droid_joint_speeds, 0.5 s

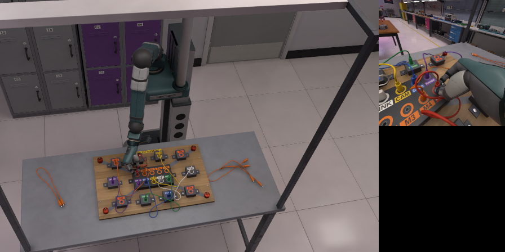R joints -67 49 114 -31 48, 253 551 63, -29 47 -83, 86 51 -2, 0, tips 15 36 123, 17 56 125, 7 45 63. Torso joints 744. Base. Camera 455 1681 1846, -24 -59 -77, -96 26 10

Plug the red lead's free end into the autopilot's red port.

[0.00, 0.00, 0.00, 0.00, 0.00, 1.00, 0.000, 0.000, 0.000, 0.000, 0.000, 0.000, 0.000, 0.000, 0.000, 0.000, 0.000, 0.000, 0.000]
